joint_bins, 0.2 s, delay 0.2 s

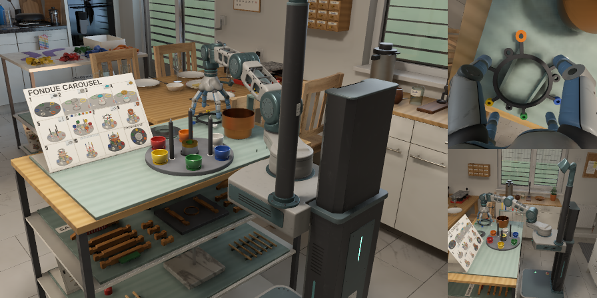R joints 34 -22 62 35 3 83 -88, 723 -206 69, 0 -1 -100, 29 96 -1, 158, tips 0 -88 158, 88 0 157, 0 89 157, -88 0 157. Torso joints 588. Base. Camera -762 990 673, 70 -60 -39, -65 -76 1

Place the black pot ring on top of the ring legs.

131 125 131 133 123 120 131 233 128 135 128 120 128 128 128 121 128 135 128 128 128 128 128 128
